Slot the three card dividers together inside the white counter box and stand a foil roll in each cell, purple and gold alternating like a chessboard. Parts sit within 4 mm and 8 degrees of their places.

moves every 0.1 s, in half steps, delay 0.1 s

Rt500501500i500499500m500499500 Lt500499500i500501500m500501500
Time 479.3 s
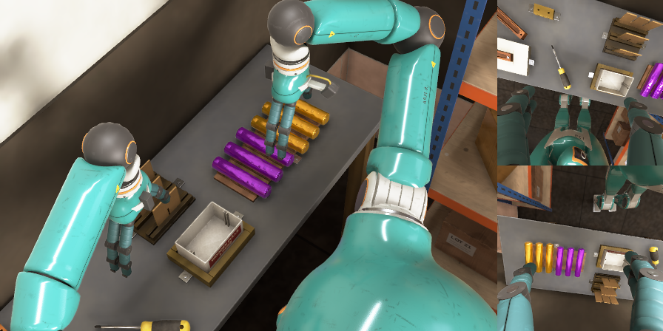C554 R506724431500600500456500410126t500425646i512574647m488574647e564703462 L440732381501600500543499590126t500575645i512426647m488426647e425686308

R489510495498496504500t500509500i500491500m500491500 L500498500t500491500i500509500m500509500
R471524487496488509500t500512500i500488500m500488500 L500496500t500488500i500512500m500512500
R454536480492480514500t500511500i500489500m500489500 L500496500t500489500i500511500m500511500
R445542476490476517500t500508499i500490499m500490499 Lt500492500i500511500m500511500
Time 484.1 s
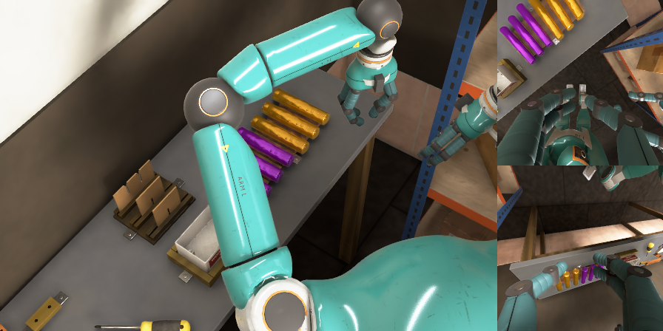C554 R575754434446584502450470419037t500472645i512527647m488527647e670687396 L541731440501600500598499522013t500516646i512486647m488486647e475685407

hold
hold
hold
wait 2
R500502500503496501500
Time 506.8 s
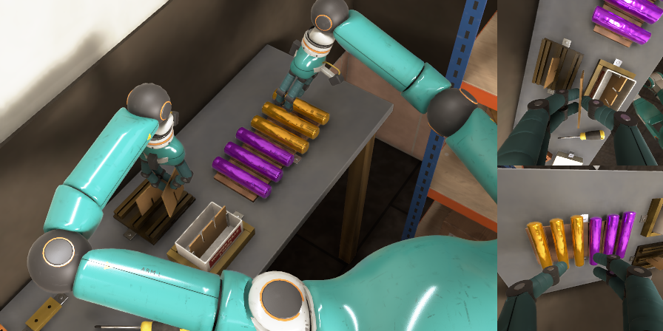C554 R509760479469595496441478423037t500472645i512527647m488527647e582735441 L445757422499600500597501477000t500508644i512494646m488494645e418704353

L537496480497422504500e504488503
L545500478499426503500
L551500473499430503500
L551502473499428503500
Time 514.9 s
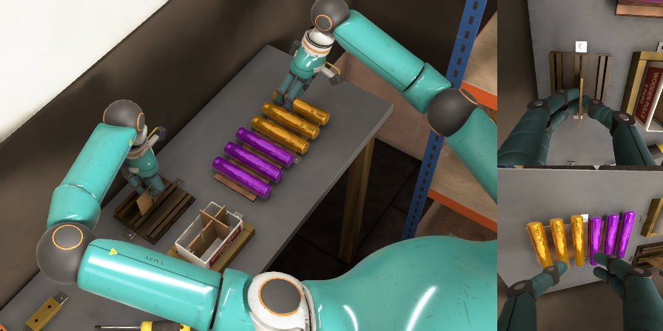C554 R509760479469595496441478423037t500472645i512527647m488527647e582736441 L429778433501600500580500439000t500508645i512493646m488493647e418711360

L502442499t500480489i500515493m500516492
L506420495
L517424484500496500500
L525438475498490501500
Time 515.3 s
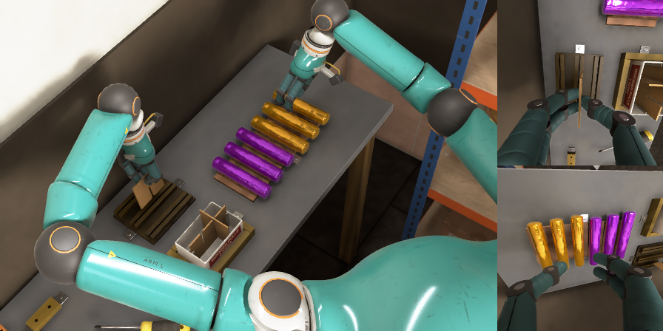C554 R509760479469595496441478423037t500472645i512527647m488527647e582736441 L430765432501600501580500440000t500507645i512493646m488493646e418708358

L532458467498466501500
L539472462498438501500
L541484458497420504500e500486478
L544492459497412504500e500486479
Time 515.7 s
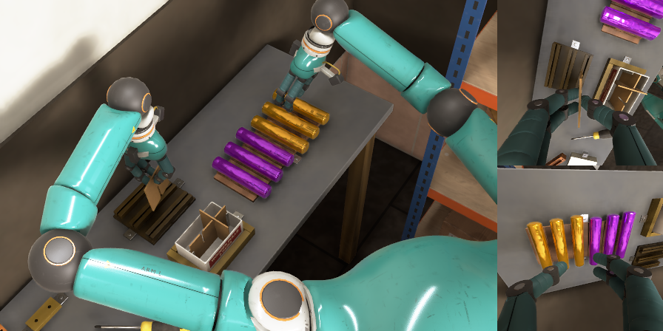C554 R509760479469595496441478423037t500472645i512527647m488527647e582736441 L437756424500600500595500469000t500507645i512493646m488493646e418705354

L544498459499410503500
L543502457499412503500
L543500457498422501500
L544500459498432501500
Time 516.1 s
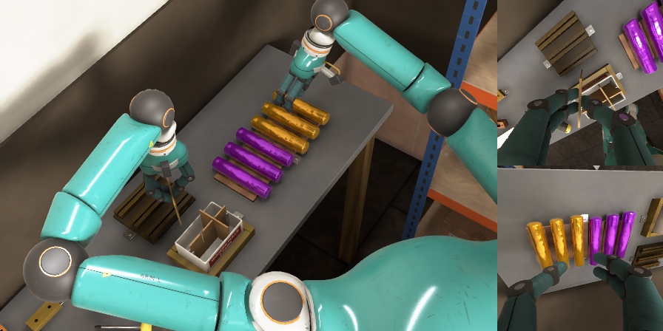C554 R509760479469595496441478423037t500472645i512527647m488527647e582736441 L447756415498600498594503533000t500507645i512493646m488493646e418703349

L546500458499434503500
L545502456500434504500
L534502466499450503500
L521504480498468501500
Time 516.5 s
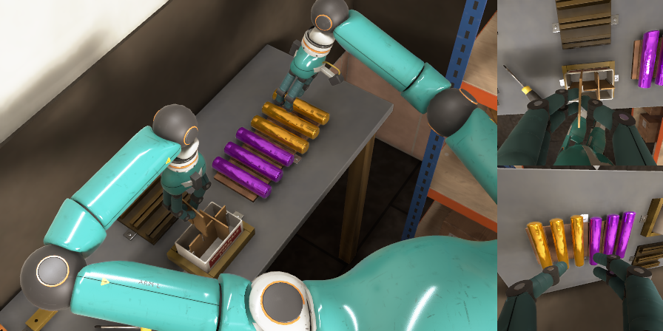C554 R509760479469595496441478423037t500472645i512527647m488527647e582736441 L457756406497600496568505573000t500507645i512493646m488493646e418703346

L509504491
L503502496499496498500
hold
L500500500500500500500
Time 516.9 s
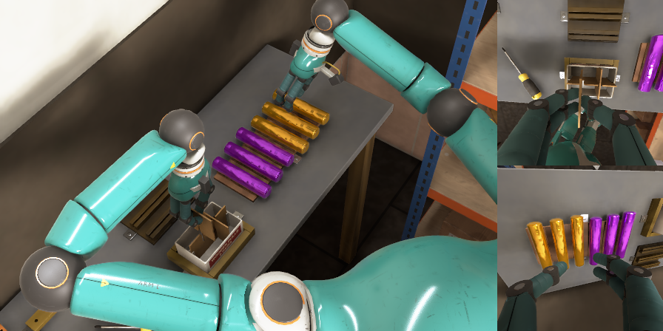C554 R509760479469595496441478423037t500472645i512527647m488527647e582736441 L458757404497600495560505579000t500507645i512493646m488493646e418703345

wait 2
L501506502
L500514504502502499500
L500520504
L500522500
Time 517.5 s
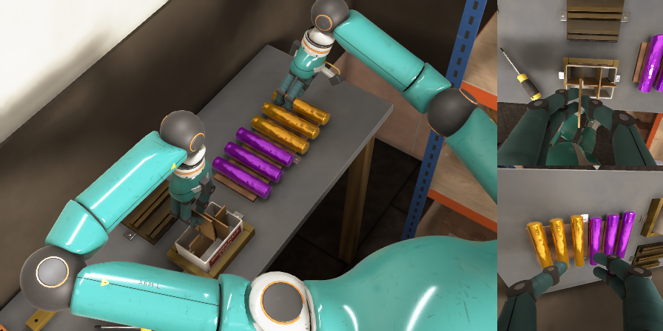C554 R509760479469595496441478423037t500472645i512527647m488527647e582736441 L459758404498600496561505579000t500507645i512493646m488493646e418703345

L500528500
L500534500
L500540500
L500542500
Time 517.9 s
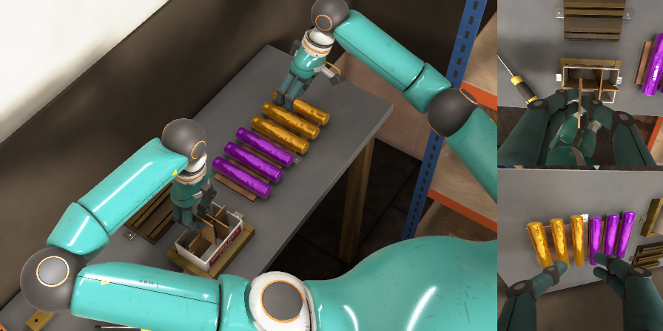C554 R509760479469595496441478423037t500472645i512527647m488527647e582736441 L459764404498600496561504579000t500507645i512493646m488493646e417704346

L500540500
L499534498
L499522498
hold
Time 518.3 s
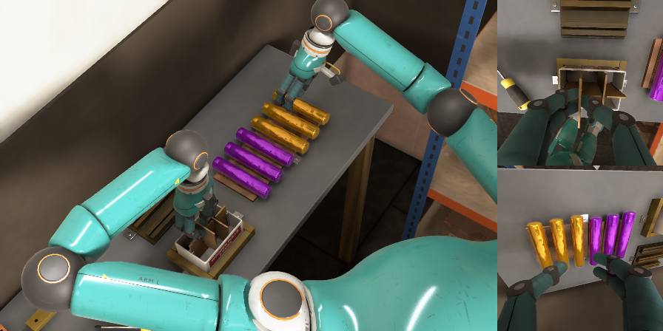C554 R509760479469595496441478423037t500472645i512527647m488527647e582736441 L459771404498600496561505579000t500507645i512493646m488493646e417705346

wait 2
L500502500t500490496i500508497m500508497
L500500500t500499500i500501500m500501500
L500498500t500501500i500499500m500499500
L501496502t500502500i500497500m500497500
L501486502t500503499i500496499m500496499
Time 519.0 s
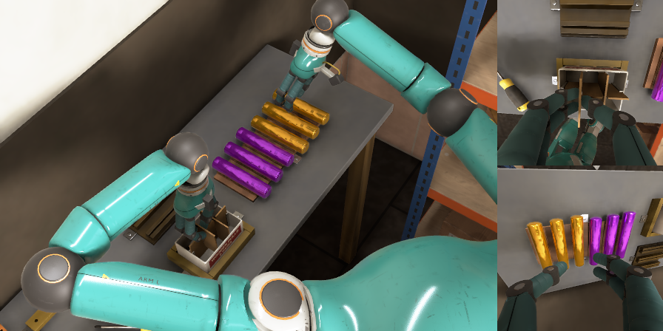C554 R509760479469595496441478423037t500472645i512527647m488527647e582736441 L459772404498600496561505579000t500509645i512492647m488492647e417706346

L500474500t500506499i500494499m500494499
L497468495502500499500t500506500i500495500m500495500
L493472490505498497500
L490488485504498495500
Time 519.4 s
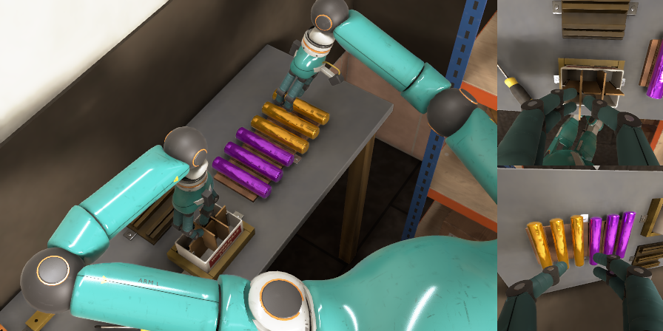C554 R509760479469595496441478423037t500472645i512527647m488527647e582736441 L458767404498600497561504579010t500514645i512486646m488487646e417705345

L490506485503500496500
L493520490502500499500
L495526496
L499528498
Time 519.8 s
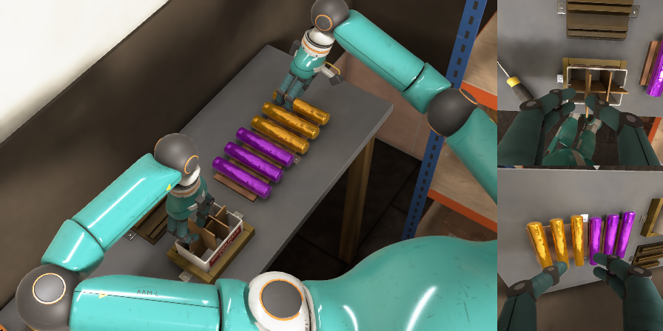C554 R509760479469595496441478423037t500472645i512527647m488527647e582736441 L457767401500600500561500580013t500516645i512485646m488486647e417705339

L500530500
L500530500t500502502
L500526500
L499518498t500503502
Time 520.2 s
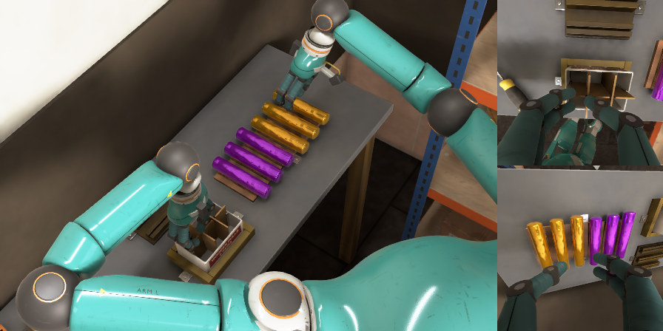C554 R509760479469595496441478423037t500472645i512527647m488527647e582736441 L456772402500600500560500580012t500515644i512485646m488486647e417705339

hold
L499510498
Lt500504502
hold
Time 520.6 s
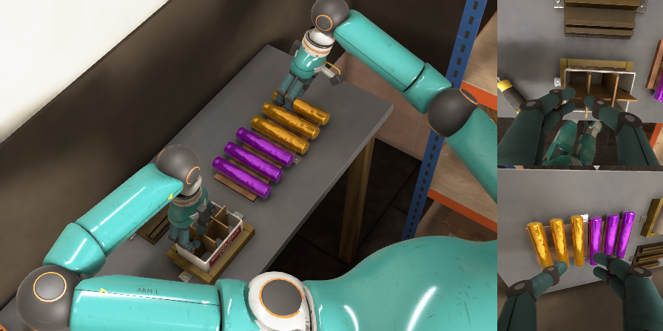C554 R509760479469595496441478423037t500472645i512527647m488527647e582736441 L456773402500600501561499580011t500514645i512485646m488486647e417705339

Lt500505502
hold
Lt500506502
Lt500506503
Lt500507503
hold
Lt500507503
hold
Lt500507503
Lt500508503
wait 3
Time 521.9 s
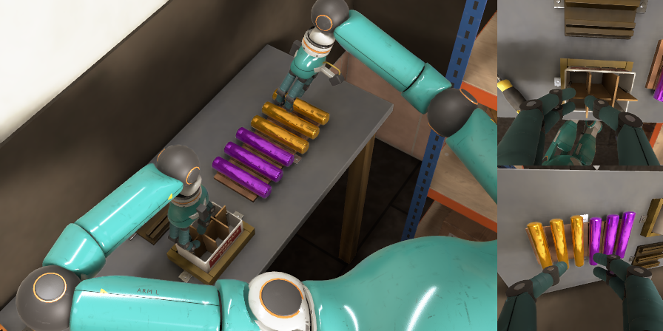C554 R509760479469595496441478423037t500472645i512527647m488527647e582736441 L456773401500600501560499580013t500515645i512485646m488486647e417705339

Lt500508503
R502504504 L500504500
R507508512 L500492500
R516518526 L497476499
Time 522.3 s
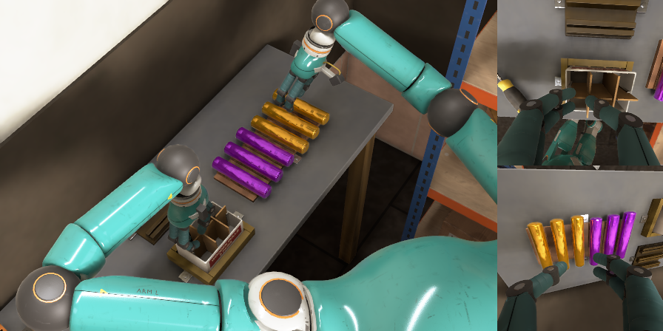C554 R509760479469595496441478423037t500472645i512527647m488527647e582736441 L456773401500600500560500580015t500518646i512485646m488486647e417705339

R528532540 L492456493
R540544554 L478450475t500498499
R548552565 L454456452t500494498
R544556563500498500500 L433468433t500494498e513506396
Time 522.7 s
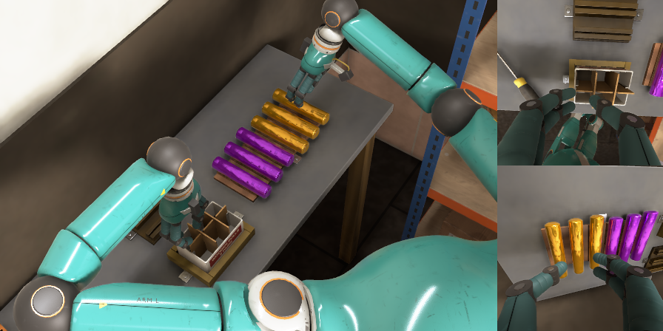C554 R516768489469595496441477423037t500472645i512527647m488527647e584737442 L453764398500600500561500580019t500521648i512485646m488486647e417704334

R532558544 L422480421e522514382
R517550523 L421490419t500498499e530516389
R506538508 L430496426e533514408
R498522501 L444496441
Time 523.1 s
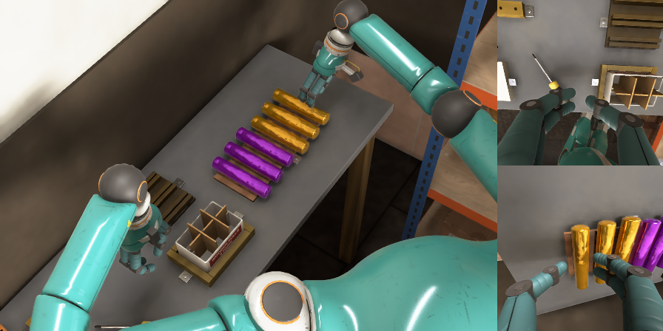C554 R522779498469595496442477422037t500472645i512527647m488527647e584738441 L436760381500600500561500580014t500516646i512485646m488486647e422706310

R497512499 L462498461
L478498480
hold
hold
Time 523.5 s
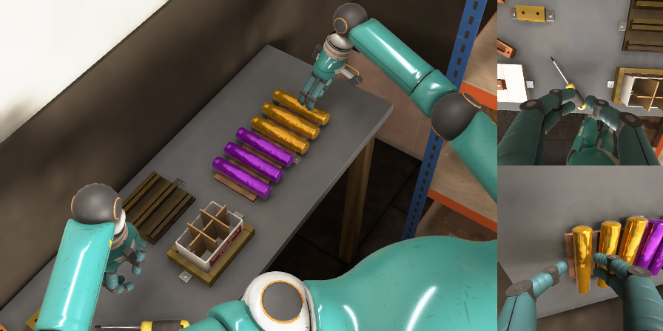C554 R522781498469595496441477422037t500472645i512527647m488527647e584739441 L429759373500600500561500580013t500516646i512485646m488486647e427708299

L500500500
hold
hold
Re506490503
Re512482505
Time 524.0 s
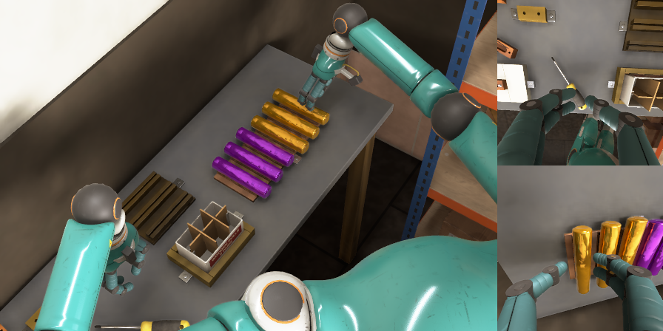C554 R522781497469595496442477422037t500472645i512527647m488527647e584739441 L429759373500600500561500580013t500516646i512485646m488486647e427708299

Re512480505
Re509482504
Re509482504
Re507482505
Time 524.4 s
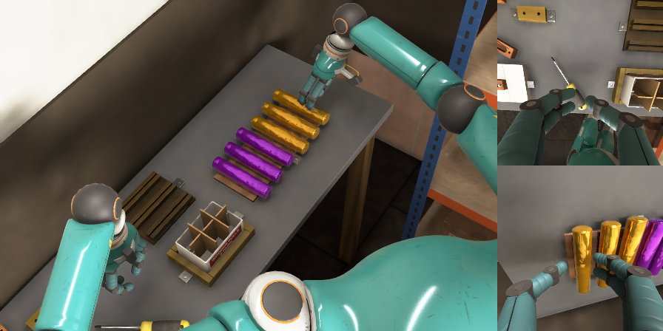C554 R522781497469595496441477422037t500472645i512527647m488527647e587735442 L429759373500600500561500580013t500516646i512485646m488486647e427708299

hold
hold
hold
hold
R495514496500502500500
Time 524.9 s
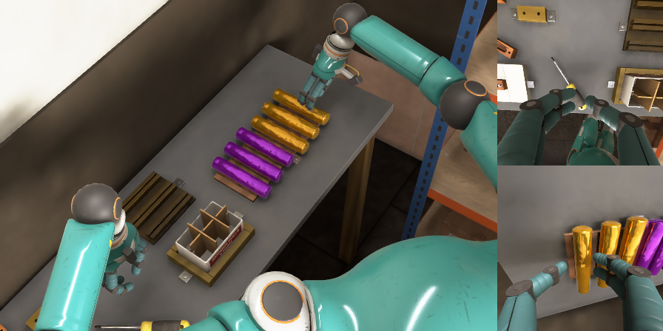C554 R522781498469595496441477422037t500472645i512527647m488527647e588733443 L429759373500600500561500580013t500516646i512485646m488486647e427708299

R493530490e505512502
R493538490
R496534493t500503500i500496500m500496500
R496524493t500504500i500495500m500495500
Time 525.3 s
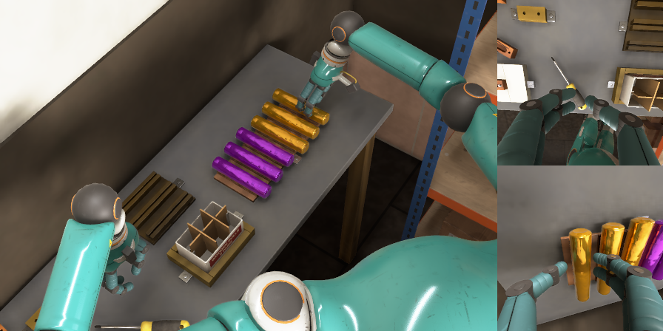C554 R521786496469595496441477423037t500472645i512527647m488527647e588735443 L429759373500600500561500580013t500516646i512485646m488486647e427708299

R496510497t500504500i500495500m500495500
Rt500504500i500495500m500495500
Rt500501501i500495500m500495500
Rt500505499i500496499m500496499
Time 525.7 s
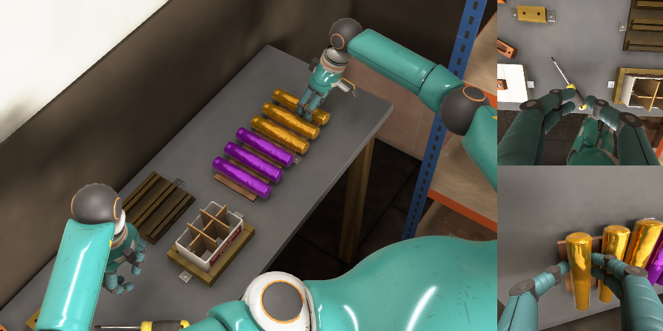C554 R520789495469595496441477423028t500476645i512522647m488522647e589737443 L429759373500600500561500580013t500516646i512485646m488486647e427708299

Rt500511496i500491497m500491497
R500502500t500517493i500487495m500488495
R503488501
R504472503499502498500t500512496i500491497m500491497
R496454497498504501500
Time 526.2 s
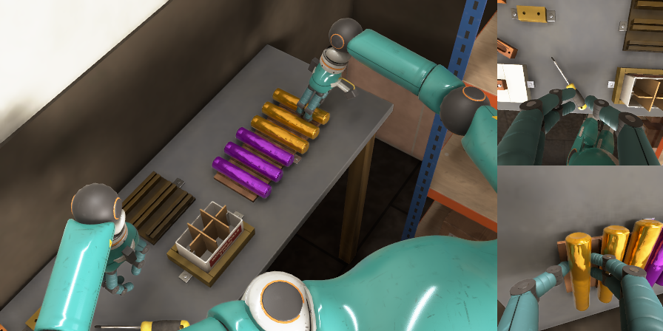C554 R520789495469595496441477423026t500478645i512521646m488521646e589737443 L429759373500600500561500580013t500516646i512485646m488486647e427708299

R486444482495508503500
R471436459489516508500
R455436436481526512500
R450440427475532513500e516492505
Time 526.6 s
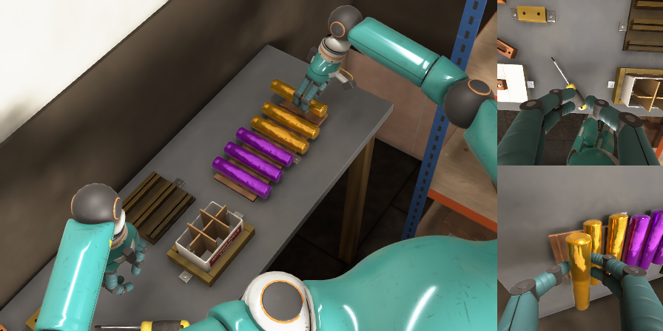C554 R517777491466594494436472428026t500477645i512521646m488521646e590733444 L429759373500600500561500580013t500516646i512485646m488486647e427708299

R450446427469536514500e513496502
R447448424457546518500t500513496i500489497m500489497e512506501
R444446419447556519500t500515495i500488496m500488496
R441448414437558517500t500517494i500487496m500487496
